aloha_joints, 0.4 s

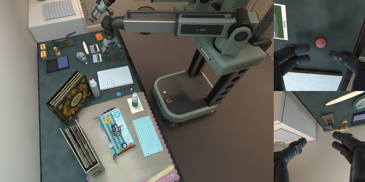R joints 19 88 81 0 -40 -90, 695 -395 192, 71 -25 -67, 33 94 0, 52, tips 0 -35 146, 12 34 147, -12 34 147. L joints -29 83 251 0 -83 29, 631 -155 45, 0 1 -100, -100 1 0, 34, tips 0 26 130, 12 -25 131, -12 -25 130. Torso joints 599. Camera 748 688 875, -18 -51 -84, -95 32 1
[-0.512, 1.451, 0.251, -0.006, -1.455, 0.506, 0.27, 0.000, 0.026, 0.130, 0.012, -0.025, 0.131, -0.012, -0.025, 0.130, 0.335, 1.543, 0.081, 0.000, -0.699, -1.569, 0.41, 0.000, -0.035, 0.146, 0.012, 0.034, 0.147, -0.012, 0.034, 0.147, 0.599]

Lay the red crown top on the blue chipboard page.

[-0.519, 1.443, 0.249, -0.002, -1.445, 0.513, 0.27, 0.000, 0.026, 0.130, 0.012, -0.025, 0.130, -0.012, -0.025, 0.130, 0.335, 1.543, 0.081, 0.000, -0.699, -1.569, 0.41, 0.000, -0.035, 0.146, 0.012, 0.035, 0.147, -0.012, 0.034, 0.147, 0.599]
